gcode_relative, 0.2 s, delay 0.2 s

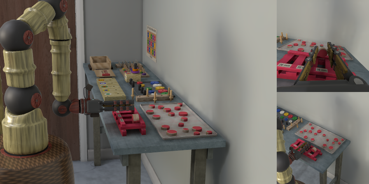R 482 51 92, 96 -29 -2, -28 -94 20, 33. Base. Camera -275 -1408 600, 47 84 -27, 88 -48 1

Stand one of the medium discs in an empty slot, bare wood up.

G91 G1 X-0.6 Y-0.2 Z-0.3 A-0.1 B-0.2 C0.0 S27.1
